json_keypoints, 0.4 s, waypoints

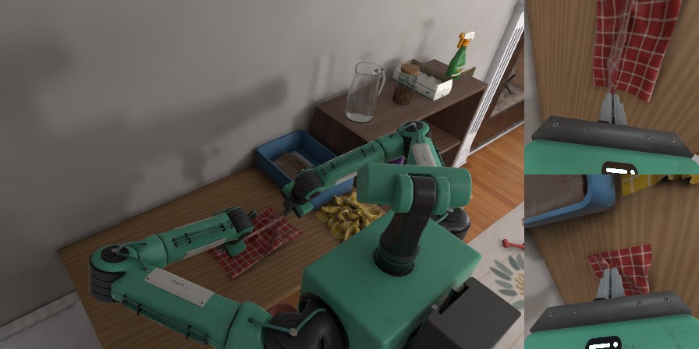R 547 -188 82, 39 0 -92, -92 0 -39, 2. L 547 83 82, 39 -1 -92, -92 0 -39, 2. Base. Camera -177 554 1158, 57 -49 -66, -62 -78 4
{"right": {"points": [500.8, -188.0, 192.6, 557.3, -187.9, 86.2, 537.4, -188.0, 77.8]}, "left": {"points": [500.3, 83.9, 192.4, 536.7, 83.3, 77.5, 556.7, 83.3, 86.0]}, "base": [0.0, 0.0, 0.000]}

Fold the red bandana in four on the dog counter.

{"right": {"points": [495.9, -188.1, 187.0, 554.0, -188.1, 81.4, 532.2, -188.2, 72.1]}, "left": {"points": [494.2, 84.5, 185.7, 532.8, 83.8, 71.5, 553.4, 83.8, 80.7]}, "base": [0.0, -0.5, 0.000]}
